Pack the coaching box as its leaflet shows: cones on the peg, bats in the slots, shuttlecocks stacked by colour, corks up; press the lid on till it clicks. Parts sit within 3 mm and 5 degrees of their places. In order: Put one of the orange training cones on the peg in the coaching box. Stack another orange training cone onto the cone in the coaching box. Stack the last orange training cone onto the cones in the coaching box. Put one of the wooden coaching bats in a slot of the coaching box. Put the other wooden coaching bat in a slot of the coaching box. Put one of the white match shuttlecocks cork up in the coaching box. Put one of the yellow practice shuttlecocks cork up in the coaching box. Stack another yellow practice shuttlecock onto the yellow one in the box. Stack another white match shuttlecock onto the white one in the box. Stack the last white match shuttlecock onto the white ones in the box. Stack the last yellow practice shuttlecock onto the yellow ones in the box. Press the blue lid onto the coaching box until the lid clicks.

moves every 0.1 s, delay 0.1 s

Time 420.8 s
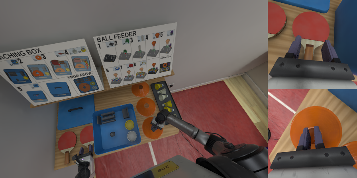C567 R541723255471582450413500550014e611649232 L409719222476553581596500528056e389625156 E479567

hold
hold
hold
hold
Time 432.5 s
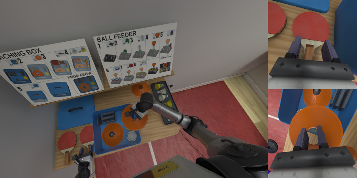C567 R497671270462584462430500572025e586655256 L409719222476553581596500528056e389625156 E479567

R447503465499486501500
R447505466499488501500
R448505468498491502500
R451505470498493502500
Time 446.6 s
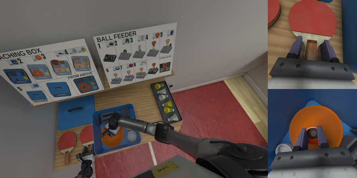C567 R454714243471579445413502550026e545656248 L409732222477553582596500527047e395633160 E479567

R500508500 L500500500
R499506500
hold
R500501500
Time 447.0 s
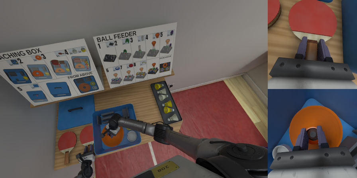C567 R454717243471579446413502550026e543656248 L409732222477553582596500527029e395633160 E479567

hold
R500500500500500500490
hold
hold
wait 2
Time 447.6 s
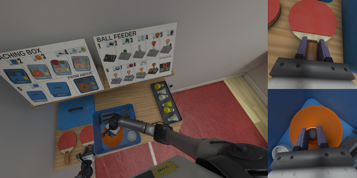C567 R454717243471579446413502550020e543656248 L409732222477553582596500527029e395633160 E479567

hold
hold
hold
R500488500 L500489500
R500473500 L499476501500500499500
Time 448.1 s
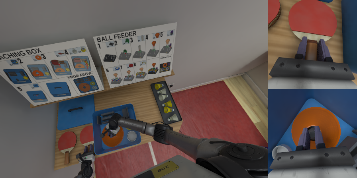C567 R454717243471579446413502550016e543656248 L409731222477553582596500527029e395633160 E479567

R500460500 L497462506503499496500
R500454501500500500520 L495452513506499491500
R500453503e507499509 L495447519509499483500
R500454507501499502500 L496445523511499477500
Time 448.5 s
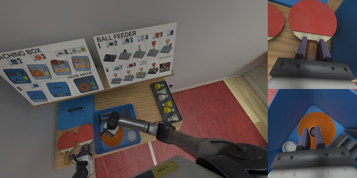C567 R454699243470579446413502550016e547657249 L408714226482551584595489528029e387623157 E479567

R500456518506496509500 L502445527512500474500
R501459529512492517500 L510448528512500474500
R500457538519487525500 L519452530511500476500
R497454542525484530500 L526455531509500479500
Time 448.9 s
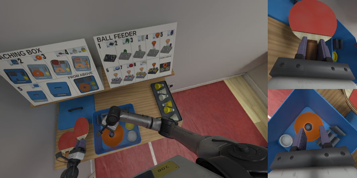C567 R454680253460579453411480542036e551656256 L410691237498541591583450524029e378609157 E479567

R493452543528484531500 L530458531506500487500
R491452543529485530500 L532461530502500495500e498502510
R489457541528487525500 L532464529501501499500
R489464538524490520500 L531468528
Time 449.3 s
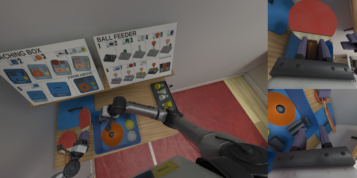C567 R451660271435571473426433503036e558652269 L423674250504535594574436520029e376607159 E479567

R490474529515494512500 L524477521
R492484522507498506500 L517485514
R494492512 L508492507
L502497502
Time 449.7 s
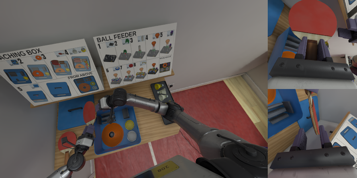C567 R447650282426564481438424483036e558647277 L432665258505534594574436519029e377612164 E479567

hold
R501501500500500500500
R500500500 L500500500
R499501500
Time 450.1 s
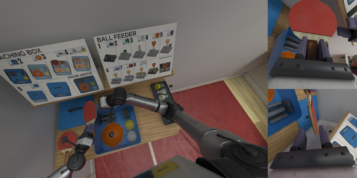C567 R447650283426564481438423483036e557647278 L432665258505534594574436519029e377612164 E479567

R493504498502497501500
R487509497504495502500
R484511497503496502500
R485512496
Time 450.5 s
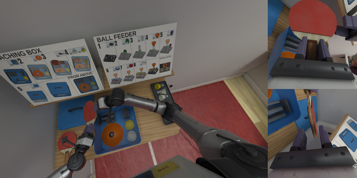C567 R443653282426564479440423478036e556646278 L432665258505534594574436519029e377612164 E479567

R488510496
R491508497
R493506498
R495505499
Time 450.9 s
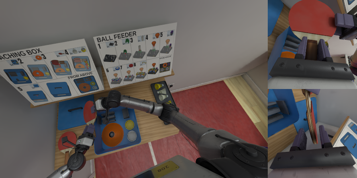C567 R439657281426563479441423477036e551647276 L432665258505534594574436519029e377612164 E479567

R497502499
hold
hold
R500500500500500500471
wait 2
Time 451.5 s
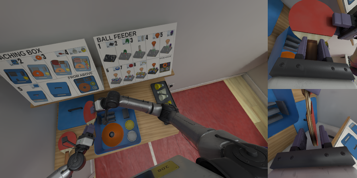C567 R437658280426563479441423477036e550647275 L432665258505534594574436519029e377612164 E479567

hold
hold
hold
hold
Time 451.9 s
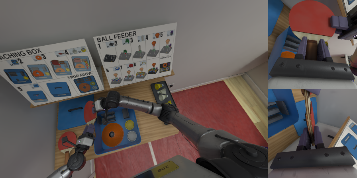C567 R437658280425563479441423478013e550647275 L432665258505534594574436519029e377612164 E479567

hold
hold
hold
L500499500500500499523
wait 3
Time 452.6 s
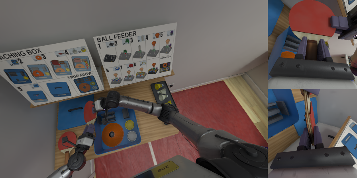C567 R437658280426564479440423478012e550647275 L432665258505535594574436520030e377612165 E479567

hold
hold
L499498494
L499495484
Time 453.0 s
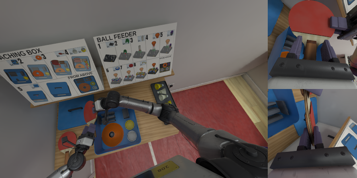C567 R438658280426564479440423477012e550647275 L432665258505534594574436519052e377612164 E479567

L498491471500500500504
L496487459
R500499500503498499500 L489492454500500503500
R502499501508494497500 L479505455499500505500
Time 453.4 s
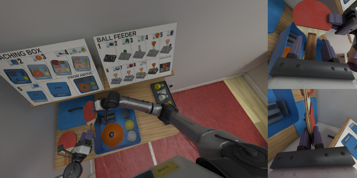C567 R438658280426564479440423477012e550647275 L431661247505534594574436520052e375604158 E479567

R504499502515488494500 L469519464497500508500
R505500502521481490500 L462532474496500512500
R505500502525476487500 L458540481495500514500
R505500502525473486500 L456542483495500514500
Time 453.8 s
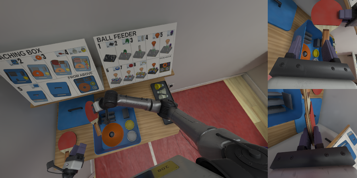C567 R439658281436574482440436452012e548642283 L419668231501538592581446522056e372593154 E479567

R505499502523471485500e480468530 L456542484494500515500
R506499502521469484500e478466527 L457542483494500515500
R506499503519467484500 L457541484494500514500
R506499502516467483500 L457541484493500514500
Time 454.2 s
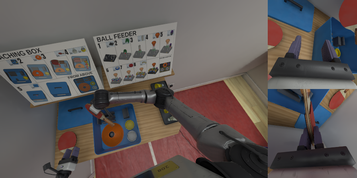C567 R441657281461591489461472412012e540628295 L400686223492545589591467525056e373595154 E479567

R506498501513467483500 L456542484493501514500e505518505
R506498502511468483500 L457542484493501514500
R505498502508473485500 L458540484494500513500
R504497501504481489500 L460539483495500510500
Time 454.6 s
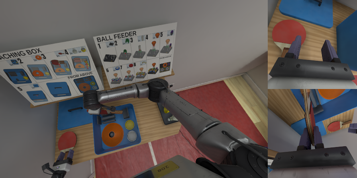C567 R444657282489599497505497400012e529616300 L382704217484550585596489525056e376603155 E479567

R503498501502489494500 L466533486496500506500
L476524491
R501500501500499499500 L486514495
R500500500
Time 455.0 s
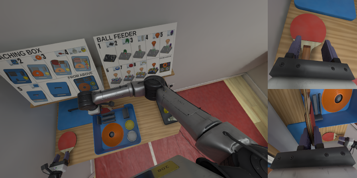C567 R445657283500600500524500403012e525612300 L367718211479553582597499525056e380613157 E479567

hold
hold
hold
R500511500 L500509500
